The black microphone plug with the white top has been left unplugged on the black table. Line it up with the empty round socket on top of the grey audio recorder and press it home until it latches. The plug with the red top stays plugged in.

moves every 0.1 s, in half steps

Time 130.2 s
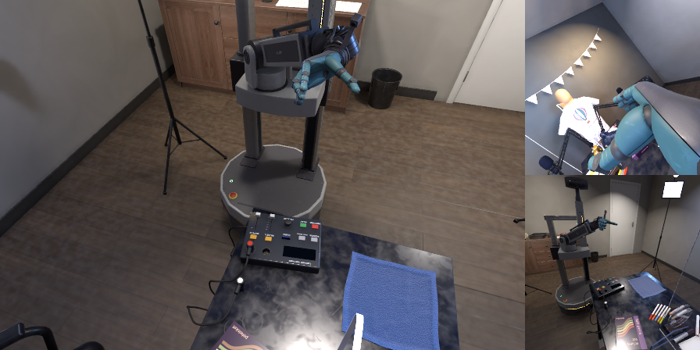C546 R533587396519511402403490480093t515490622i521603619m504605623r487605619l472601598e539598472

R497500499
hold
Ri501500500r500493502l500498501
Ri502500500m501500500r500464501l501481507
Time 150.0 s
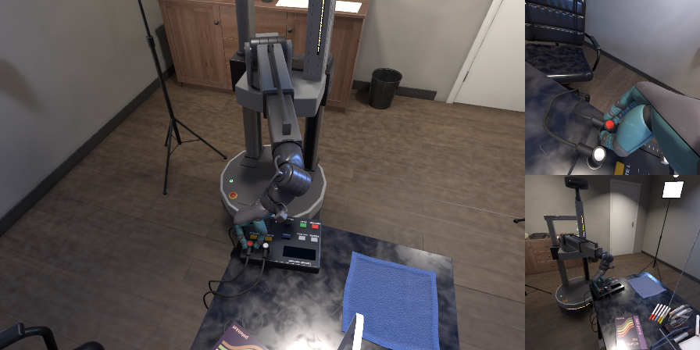C546 R486688368497595468401503517016t515527622i524556621m506559623r492532578l482532570e513640408

Rt500504499i499500500m500499500
Rt500509498i499497499m500498498r500499497l501500499
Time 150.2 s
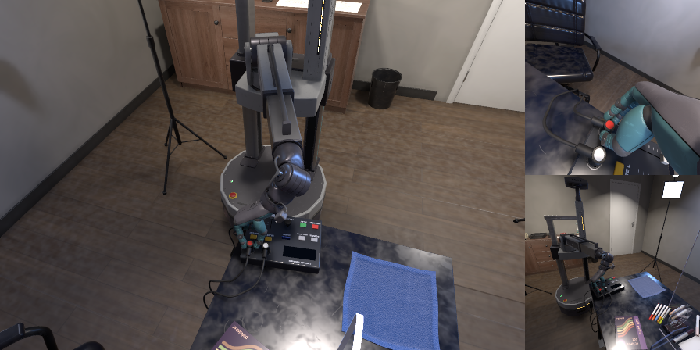C546 R486688368497595468402503517017t515526622i524559622m507558623r492532578l482532570e513640408

Rt500508498r500499496l501499496
R497498499t500507499r500499496
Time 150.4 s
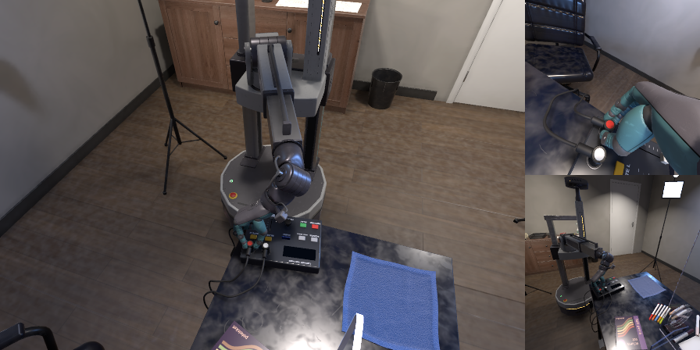C546 R487688368497595468401503517014t515528622i524555621m507559623r492531577l482532569e513640408

R497496499i500499500r500499496l501499497
R498494501t500507498i500498499r500499496l501500497
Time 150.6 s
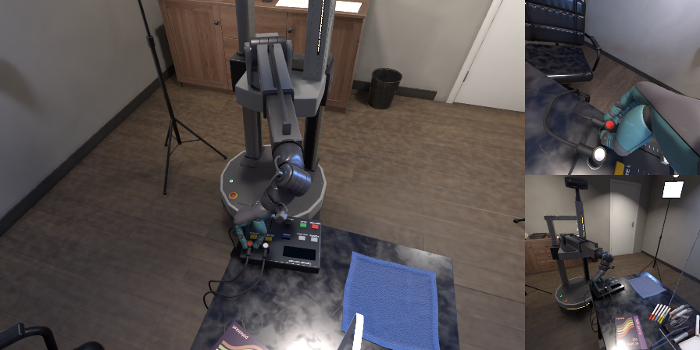C546 R487688368497595468401503517015t515528622i524555621m507559622r492531575l482531567e513640408

R498494501t501508498m499497499r500499496l501500497
R498494501t501509497i499496499r500499496l501500497
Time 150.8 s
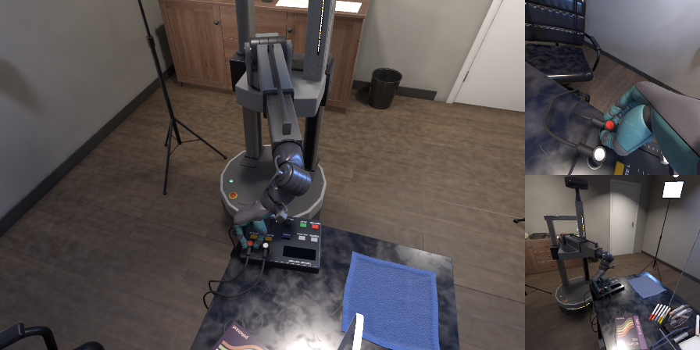C546 R487688368497595468402503517015t515528622i524556621m507559622r492530573l483531565e513640408

Rt502510497m499496499r500499496l501500497
Rt502511497i498495499r500499496l501500497
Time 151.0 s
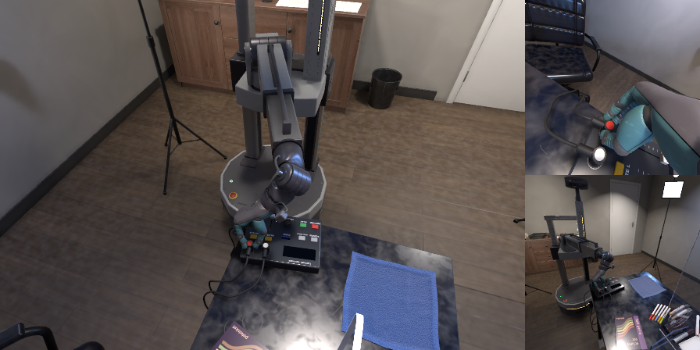C546 R487687368497595468402503517015t515528622i524556621m506559623r492529571l483531563e513639408

Rm500495498r500499496l501500497
Rt501508498i499496499m500496499
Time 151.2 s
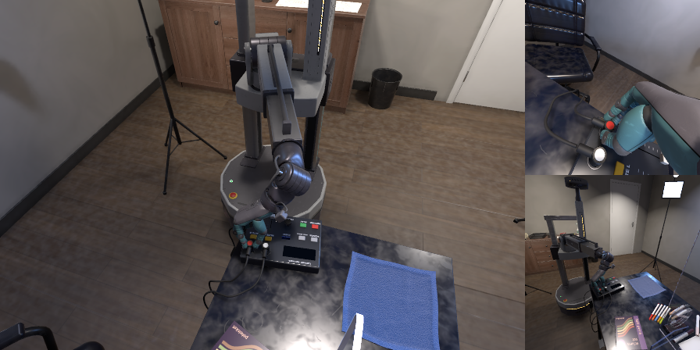C546 R486687368497595468401503517014t515528622i524556621m506559623r492529569l483531561e513639408

R498498501t500503500i500499500m500499500r500500501l500500501
Rt500499500i501500500m500501500l500500502
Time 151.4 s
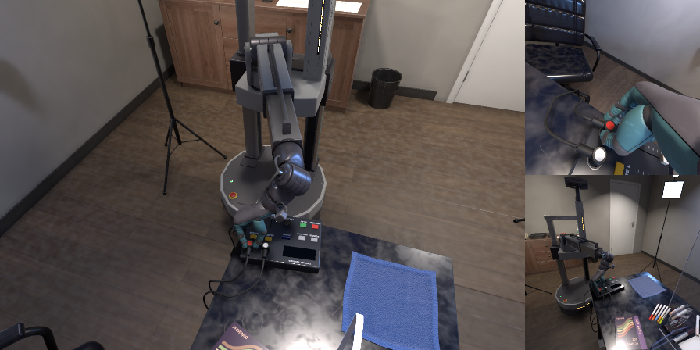C546 R486687368497595468401503517015t515528623i524556621m506559623r492528567l483531559e513639408

R497500499i500501501r500501502
R497498499t500499499i500501500m500501499
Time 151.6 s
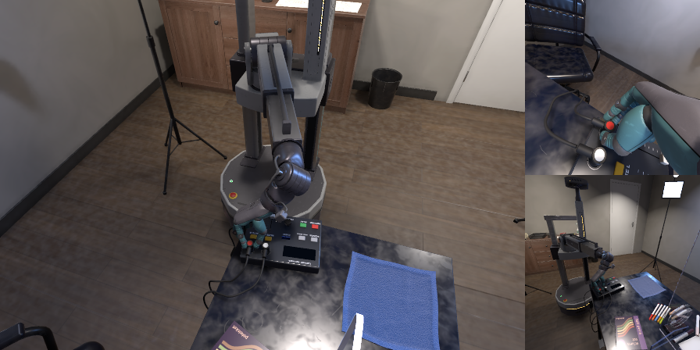C546 R486687368497595468401503517017t515526623i524557622m506560623r492529569l483531561e513639408

R498492501i500502501m500502500
R498484501t500497500i500503501m500504500
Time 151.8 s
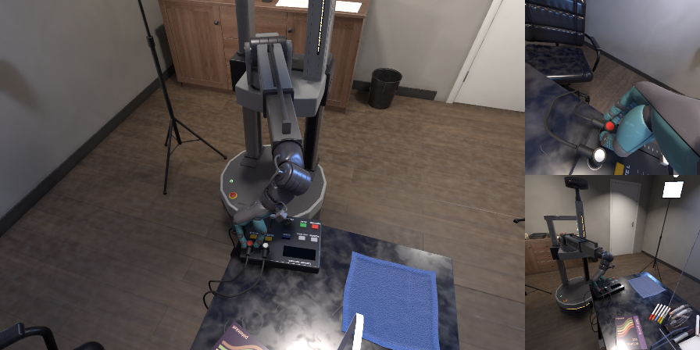C546 R486686368497595467401503517018t515526622i524557622m506560623r492529570l483531561e513639408

R499472503t501495500i500508501m500508500r499500503l500500502
R500460504t501500500m500503500
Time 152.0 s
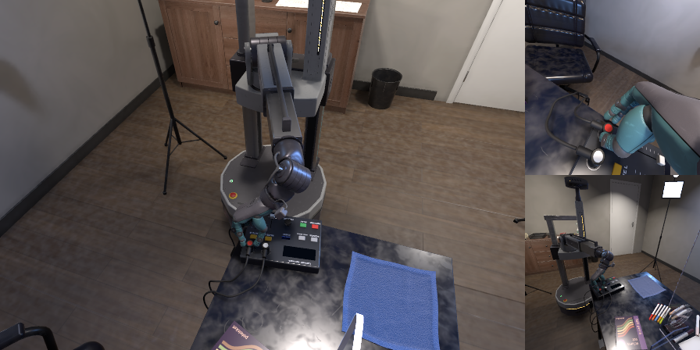C546 R486684368497595467401503517024t515524622i524561623m506564623r492529570l483531561e513636408

R501442513t500499500i500508501m500504500r499502505l500500502
R503428521i500504500r500502505l500500502
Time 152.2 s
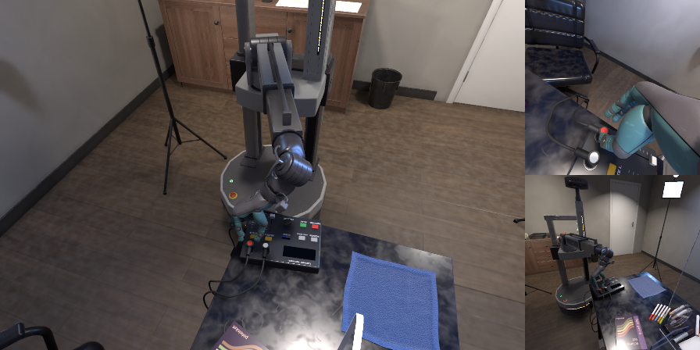C546 R487677369497595467401503517027t515524622i524566623m506566623r492530573l483531563e513631410

R503424531t500496500i500506500m500506500l499502507
R503428538t500499500i500502500m500502500r500501503l499502507
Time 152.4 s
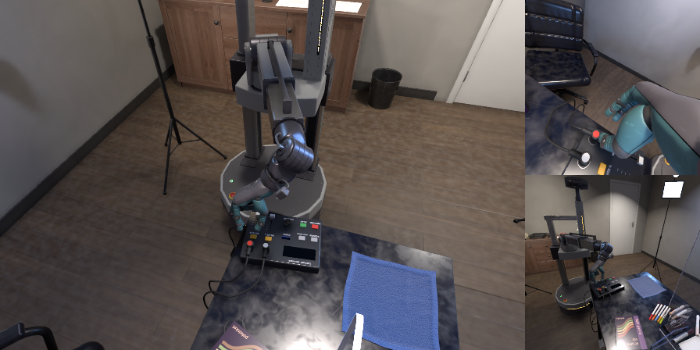C546 R487671372497595467401503517029t515523622i524567623m506568623r492531576l483531564e513624413

R505442535t500497500i500504500m500504500
R502456530t500494500i500506500m500506500
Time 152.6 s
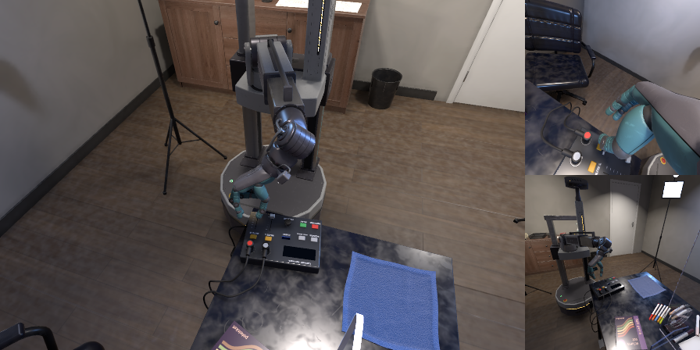C546 R488662377497595467401503517034t515521622i524570623m506570623r492532578l482532570e514619417

R499476518t500495500
R499492507t500498500
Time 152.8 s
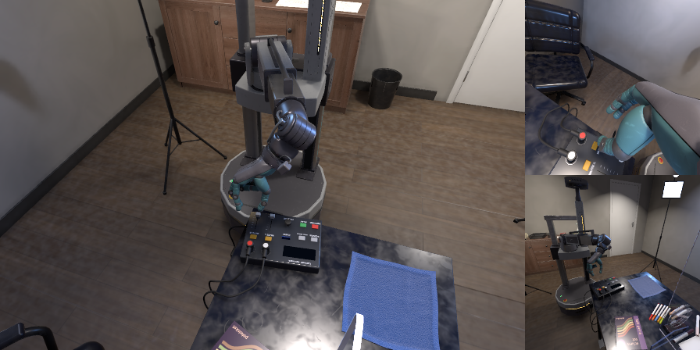C546 R488659379497594467401503517042t515518622i524575623m506575623r492532578l482532570e514616419

Rt500501500
Rt500502500
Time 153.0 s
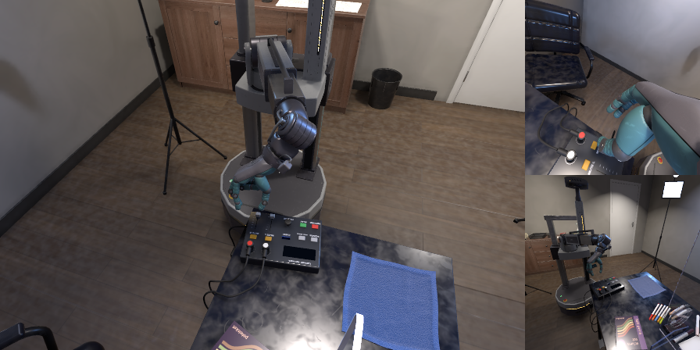C546 R488659379497595467401503517043t515518622i524576623m506576623r492532578l482532570e514616419

hold
hold
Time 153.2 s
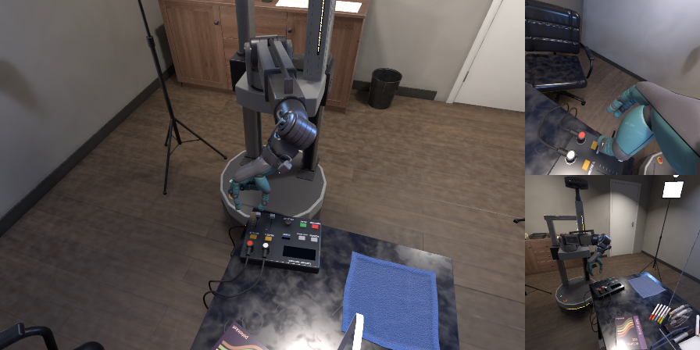C546 R488659379497595468402503517042t515519622i524576623m506576623r492532578l482532570e514616419

hold
R497500499
